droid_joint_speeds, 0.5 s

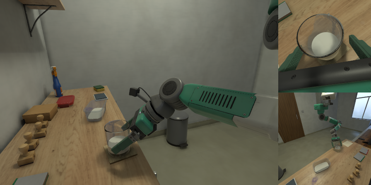R joints -58 69 109 126 -22 -57 -59, 491 -135 56, 67 -33 -66, -44 -90 0, 110. Torso joints 98. Base. Camera 563 281 334, -30 -91 -29, -95 32 -3

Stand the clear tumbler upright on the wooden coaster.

[-0.24, 0.18, -0.05, 0.43, -0.13, -0.15, -0.05, 0.00, 0.000, 0.000, 0.000, 0.000]
